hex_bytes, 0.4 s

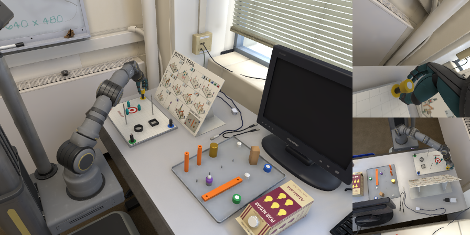R -200 739 1259, 0 100 0, 37 0 93, 37, tips 13 14 104, 20 64 105, 5 64 105. Base. Camera 1541, -1 60 80, 100 1 0

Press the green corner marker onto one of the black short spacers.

71778E6358037FD8547C88017E28008088137FC815820801800800800
